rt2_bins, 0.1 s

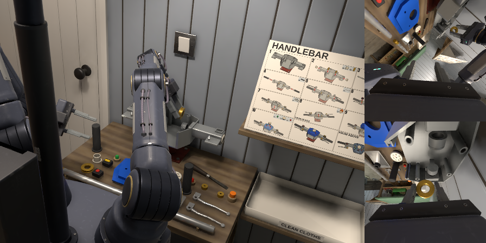R 610 -29 215, 2 -60 -80, 100 6 -2, 47. L 321 164 234, 38 -87 -32, 64 0 77, 50. Base. Camera -473 -458 850, 81 31 -50, 40 -91 9

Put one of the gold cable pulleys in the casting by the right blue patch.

0 133 124 123 119 119 125 169 128 128 128 128 128 128 140 128 128 128
